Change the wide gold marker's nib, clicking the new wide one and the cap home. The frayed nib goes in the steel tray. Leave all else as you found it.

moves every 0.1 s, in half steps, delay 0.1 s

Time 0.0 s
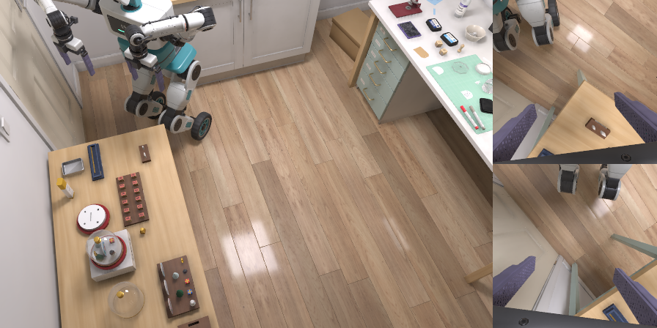C559 R322822569500600500588500453128e284768633 L404817542500600500588500453128e466762582

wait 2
L506500496498500499500
L514500490494500500500
L522500484492500499500
L528500478488500498500e518502515
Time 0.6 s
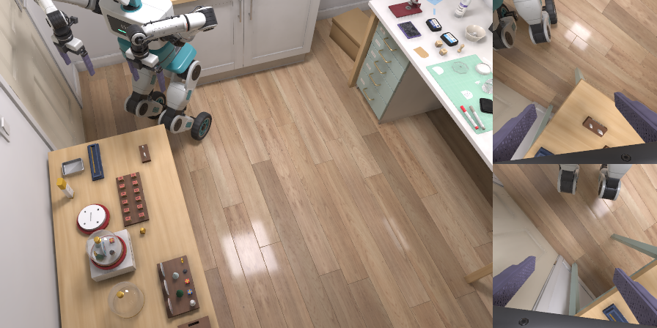C559 R322822569500600500588500453128e284768633 L406817540500600496588498453128e468763583

L537500472485500499500e525502521
L544500468482502498500e530508523
L553500463480502497500e534514524
L558500460478502497500e537516527
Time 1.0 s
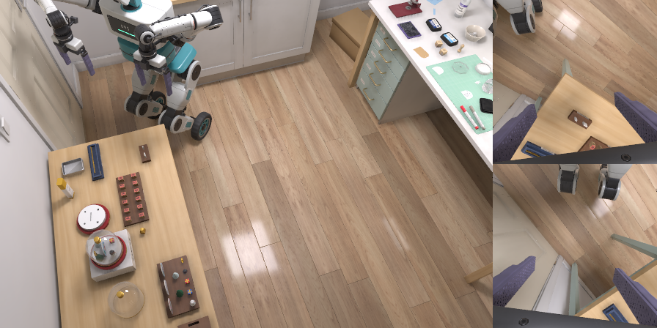C559 R322822569500600500588500453128e284768633 L414817534501599485588492453128e473764586

L560500459474504496500e541520529
L565500458473506493500e544526527
L565502456473508493500e544532527
L561504457473510493500e544538527
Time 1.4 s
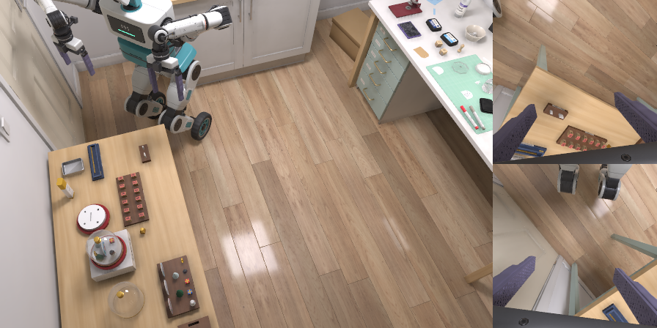C559 R322822569500600500588500453128e284768633 L428817525504594466586480453128e482769592

L556504460472514490500e543544523
L547502459470516490500e542548520
L537502458468518487500e539552515
L527504458469524485500e535558510
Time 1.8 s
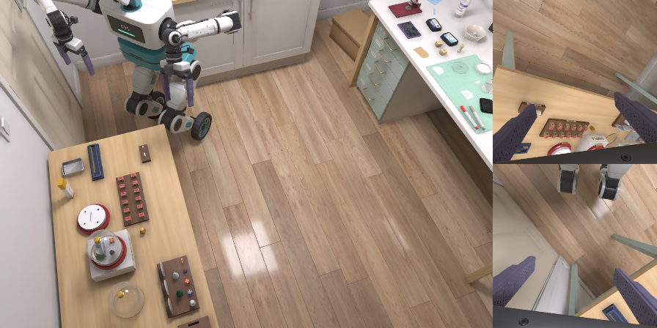C559 R322822569500600500588500453128e284768633 L441818514504582443577461449128e494782598

L514506458472528484500e531566502
L503508459473534478500e525572489
L491514457476540471500e517580474
L478520453479546463500e507582460
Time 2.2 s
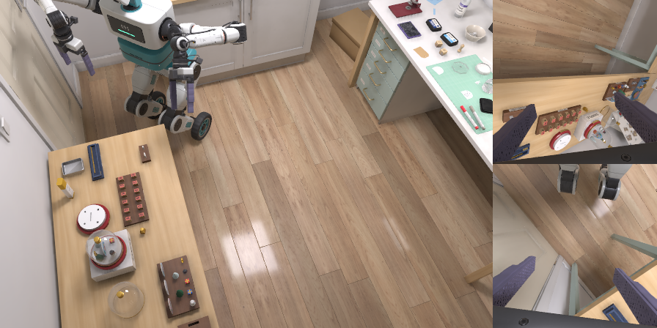C559 R322822569500600500588500453128e284768633 L442820505499568427553439442128e500798596

L464524450481550456500e494580447
L455526453485550451500e482568439
L447524457488550447500e473560436
L439520461487548445500e465552435
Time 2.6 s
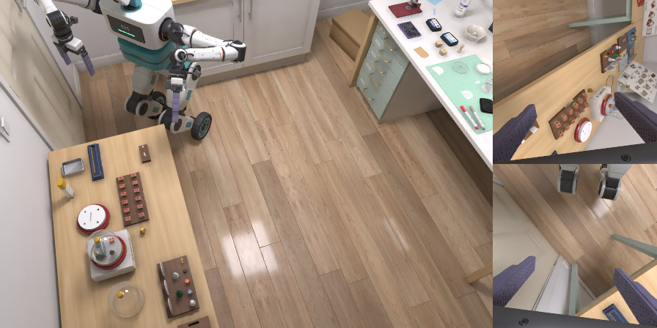C559 R322822569500600500588500453128e284768633 L432825494492561421503421439128e496814583

Re500496500 L432516465485548444500e460538438
L426508469485546444500e456526441
L422498474483544444500e452518442
L418494479481544443500e447510444
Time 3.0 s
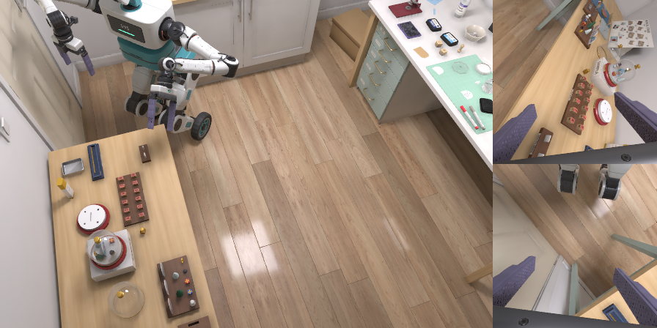C559 R322822569500600500588500453128e284768633 L416827487489556418449426456128e486821570

L420486482481540443500e448502449
L424480487480536445500e449494456
L425478492479534449500e450492460
L430478495479532451500e456490468
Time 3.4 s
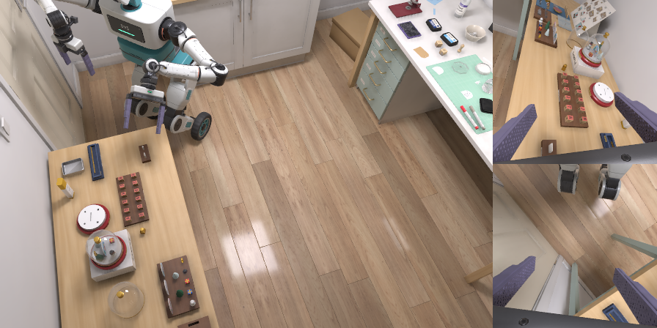C559 R322822569500600500588500453128e284768633 L398823484487549414414451486128e474820559

L437472498479528455500
L442470502480524460500
L449476502480520464500
Re502500501 L457476502483516469500e472484484
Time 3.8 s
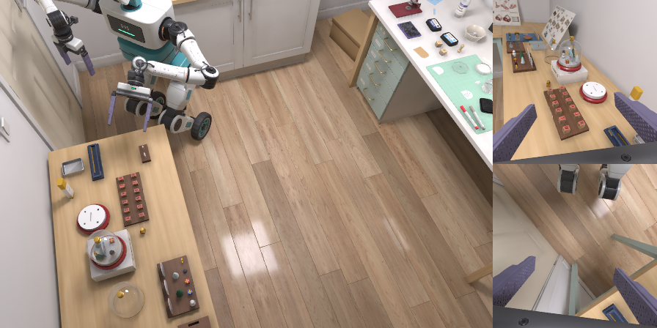C559 R322822569500600500588500453128e284768633 L385818484485540410402482509128e465818553

L467480504487512475500e479484489
Re498504499 L474484502490508480500e482488492
L480490502492506487500
L489494501496504494500
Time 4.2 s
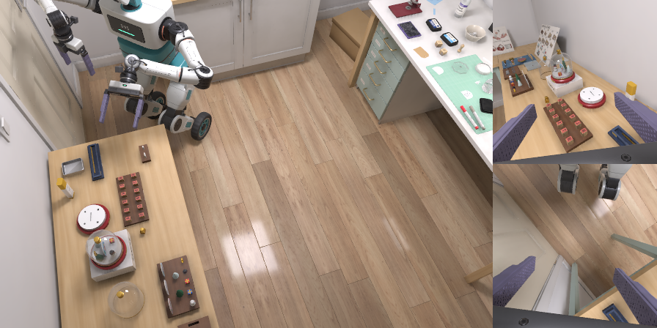C559 R322822569500600500588500453128e284768633 L380814484484535408401498516128e461815551

L497496501499502497500
hold
hold
hold
B500500504
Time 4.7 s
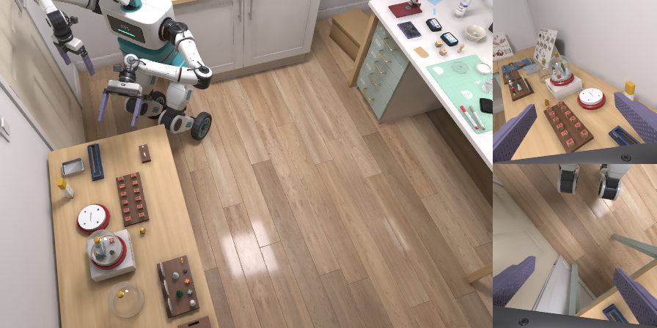C559 R322822569500600500588500453128e284768633 L379813485484534407402500517128e461815551

B500500511
B500500518
B500500526
L502500501 B500500533
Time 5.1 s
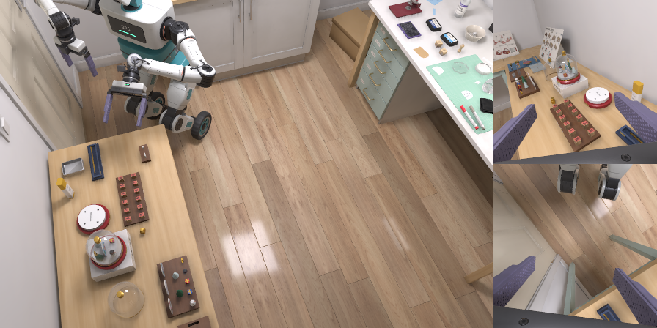C559 R326822566500600500591500458128e285768627 L388813485489534407401500512128e466815555

R503500499 B500500540
L503500499 B500500546
B500500552
B500500558
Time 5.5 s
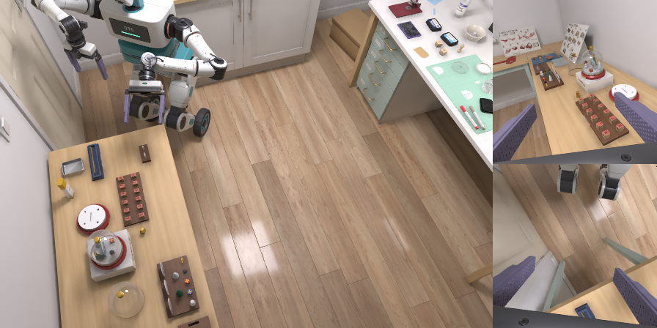C559 R341822559500600500596500471128e291768614 L413813487502534406400500498128e481815568

B500500564
L502500501 B500500568
B500500572
L499500502500498500500 B500500575
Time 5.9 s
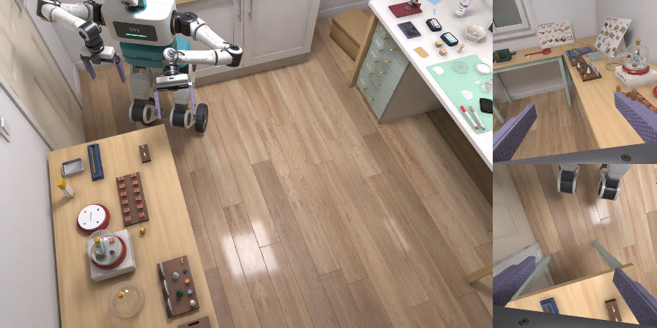C559 R363822553500600500600500492128e303768596 L449813498521534409403500477128e498815591

B500500577
L500500500 B500500579
R502500501 B500500581
B500500582
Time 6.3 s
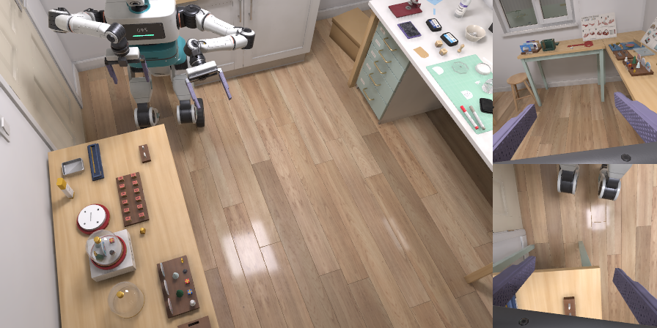C559 R386822551500600500599500513128e316768583 L482814516541534415410500456128e508815613

B500500582
B500500581
B500500579
B500500576
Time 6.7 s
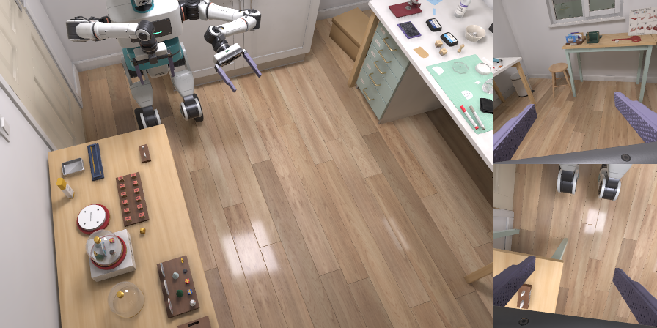C559 R414822556500600500593500538128e338768569 L515814546561534428424500435128e516815647

B500500574
B500500570
B500500566
B500500561
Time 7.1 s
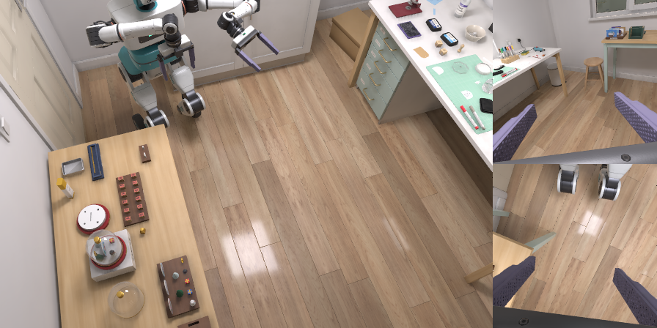C559 R439822567500600500581500559128e365768561 L540814582577534446442500418128e515815685

B500500556
R498500499 B500500550
L499500497500500500500 B500500544
B500500538
